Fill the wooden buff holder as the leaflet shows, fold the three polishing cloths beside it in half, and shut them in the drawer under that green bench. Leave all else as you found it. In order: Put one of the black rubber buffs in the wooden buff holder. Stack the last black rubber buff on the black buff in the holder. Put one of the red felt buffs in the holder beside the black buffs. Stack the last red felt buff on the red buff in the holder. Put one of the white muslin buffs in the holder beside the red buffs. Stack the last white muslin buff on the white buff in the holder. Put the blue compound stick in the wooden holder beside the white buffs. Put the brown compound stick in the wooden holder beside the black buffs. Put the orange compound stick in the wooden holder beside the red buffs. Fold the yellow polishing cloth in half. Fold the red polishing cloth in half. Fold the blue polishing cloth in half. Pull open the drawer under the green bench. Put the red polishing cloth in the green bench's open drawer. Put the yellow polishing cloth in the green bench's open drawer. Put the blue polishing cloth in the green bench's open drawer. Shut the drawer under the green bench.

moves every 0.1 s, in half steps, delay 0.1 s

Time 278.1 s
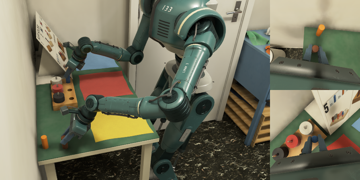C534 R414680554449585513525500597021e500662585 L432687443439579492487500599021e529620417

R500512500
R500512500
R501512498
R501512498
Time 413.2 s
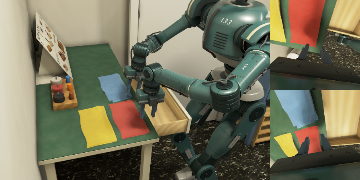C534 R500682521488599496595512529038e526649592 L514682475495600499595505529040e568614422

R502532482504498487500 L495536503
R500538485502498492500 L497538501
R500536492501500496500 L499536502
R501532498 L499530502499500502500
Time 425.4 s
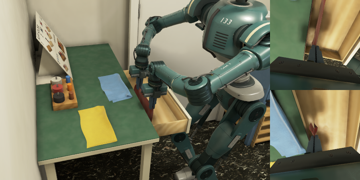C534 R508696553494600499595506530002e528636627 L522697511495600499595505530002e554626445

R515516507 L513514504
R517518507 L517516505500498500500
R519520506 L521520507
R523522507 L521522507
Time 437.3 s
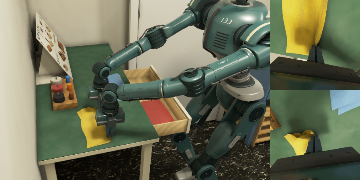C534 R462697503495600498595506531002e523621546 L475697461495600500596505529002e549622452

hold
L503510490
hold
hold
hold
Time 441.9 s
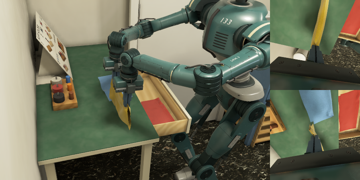C534 R480667519495600499595505530002e512626587 L493667477495600498595505530002e556608434

R528500538 L529498536
R531500541 L531500541
R532500544 L532500544
R532500544e507500552 L532498544
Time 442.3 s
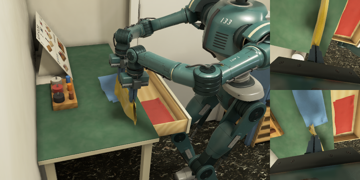C534 R487667527495600499595505530002e513629597 L499667486495600498595505530002e555608435

R532498544e505490556 L534498544
R532498544e506486554 L533498542
R534498544e509490553 L533500542
R534500544 L532500544
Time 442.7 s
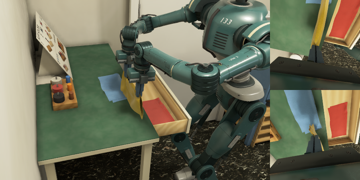C534 R494666536495600499595505530002e515626608 L506667495495600498595505530002e554608437

R532500544 L533498542
R533500542 L533498542
R533500542500500500500 L533500542
R533504542 L533504542
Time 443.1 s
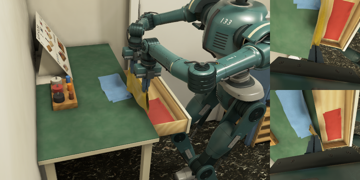C534 R501666546495600499595505530002e518627618 L513666505495600498595505530002e552609440

R529516534 L531516535
R525532527 L528532525
R522544517 L521544515
R516550509 L517548507
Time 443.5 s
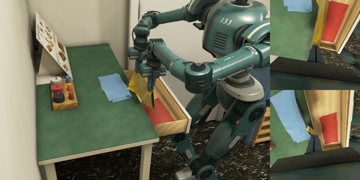C534 R507672552495600499595505530002e523628625 L519673511495600498595505530002e551613443

R510552503 L510552503
R506554502 L506554500
R501554503 L504554501
R501554503 L503552499
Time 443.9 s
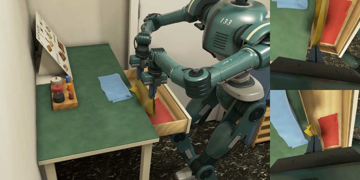C534 R508684552495600499595505530002e526633626 L521684511495600498595505530002e552619444

R500546500 L500546500500498500500
R500538500 L499538497
R499532502 L501530498500500500500
R500526500 L500524500
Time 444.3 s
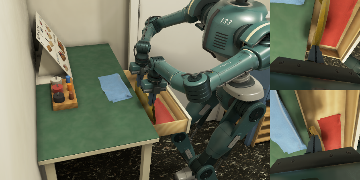C534 R508693552495600499595505530002e527636626 L521693511495600498595505530002e553623445

R497516501 L500518500
R497510501 L501512498
R500506500
hold
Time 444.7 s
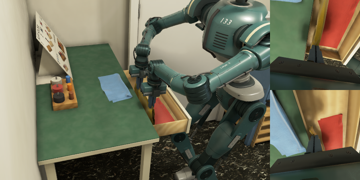C534 R508695552495600499595505530002e528637626 L521695511495600498595505530002e553624445

hold
hold
hold
hold
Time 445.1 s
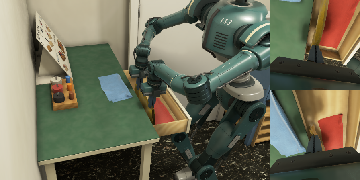C534 R508695552495600499595505530002e528637626 L521695511495600498595505530002e553624445

hold
hold
hold
R501502503 L502504501
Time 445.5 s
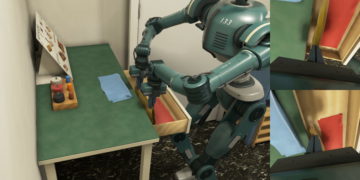C534 R508695552495600499595505530002e528637626 L521695511495600498595505530002e553624445

R505506504 L506506502
R510510503 L510510503
R511512504 L511512504
R515516507 L515516505
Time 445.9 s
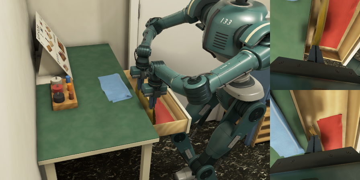C534 R510697552495600499595505530002e529637626 L522697511495600498595505530002e554625446

R517520507 L519518506
R521522507 L523522507
R525522508 L527522508
R528522511 L529522509
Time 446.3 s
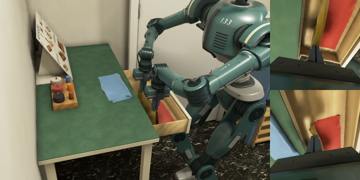C534 R514702554495600499595505530002e531639628 L527702513495600498595505530002e555628446

R528524511 L529522509
R527522508 L529522507
R529522509 L529522507
R529522509 L527522506
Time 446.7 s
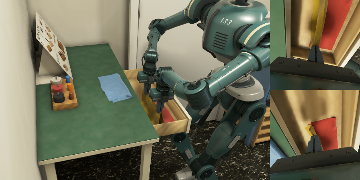C534 R521706556495600499595505530002e534640630 L533707515495600498595505530002e556632447

R528522511 L529520509
R528522511 L529520509
R528522511 L529522509
R529522509 L527524506
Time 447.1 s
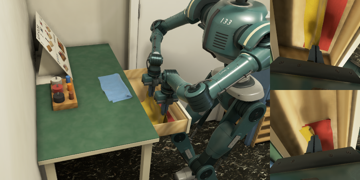C534 R527711558495600498595505530002e537642632 L539711517495600498595505530002e557635448

R529524509 L529522507
R526524510 L527520508
R526522510 L529522509
R525520508 L525520508
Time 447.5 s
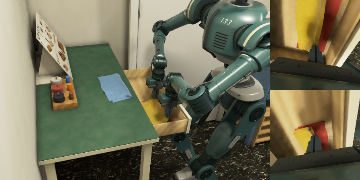C534 R533716560495600498595505530002e540643633 L545716519495600498595505530002e559639450

R521516507 L522516505
R515512505 L516512503
R511510505 L511510504
R507508504 L508508502
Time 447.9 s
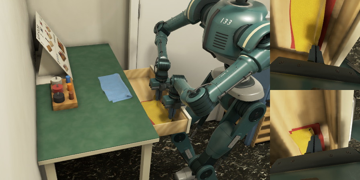C534 R536719561495600498595505530002e542645634 L549719520495600498595505530002e560641451

R505506504 L506506500
R504502501 L504502499
hold
L501500498500500500500
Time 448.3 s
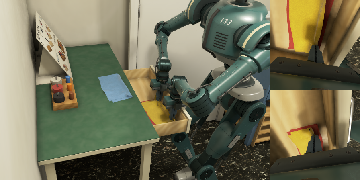C534 R537720561495600498595505530002e542645634 L550720520495600498595505530002e560642451

hold
hold
L500500500
R499500502500500500514 L500500500500500500514
hold
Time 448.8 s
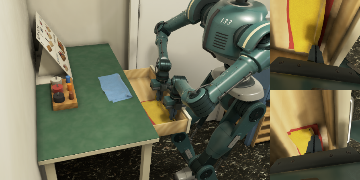C534 R537720561495600498595505530005e542645634 L550720520495600498595505530006e560642451

R500500500
hold
hold
hold
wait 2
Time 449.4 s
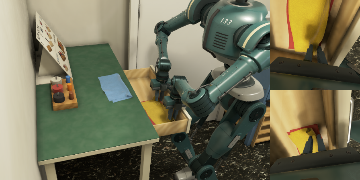C534 R537720561495600498595505530016e542645634 L550720520495600498595505530016e560642450

R500494500 L500494500
R500486500 L500486500
R500476500 L500476500
R498470499 L500470500
R498462499 L498462499
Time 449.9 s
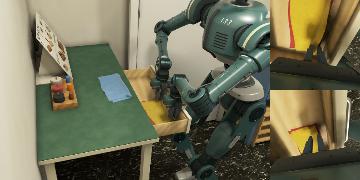C534 R537716561495600498595505530016e542643635 L550716520495600498595505530016e559640450

R496454501500500500503 L494456498500500500503
R487446502 L489448503
R480442504500498500503 L480442504500500500503
R473444506 L474444504
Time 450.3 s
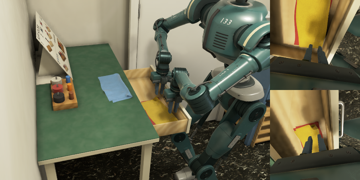C534 R535705561495600498595505530022e539639637 L548706520495600499595505530022e557635448

R467444506500500500504 L467446504500500500503
R464446508 L467448506
R464448508500500500503 L467448506500500500504
R462450507 L462450507
